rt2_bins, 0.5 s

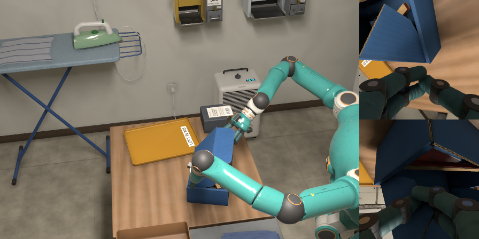R 595 -48 930, 61 54 -58, -65 76 2, 0, tips 0 -7 144, 12 0 143, -12 7 147. L 661 221 986, 19 -51 -84, 30 84 -45, 0, tips 0 8 143, 12 0 144, -12 0 144. Base. Camera 449 1422 2197, 17 -77 -61, -98 -18 -4

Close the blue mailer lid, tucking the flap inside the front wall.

0 128 128 128 128 128 128 255 128 128 128 128 128 128 128 127 128 154 54 114 127 129 106 255 128 126 127 128 129 128 128 129 128 128 128 128
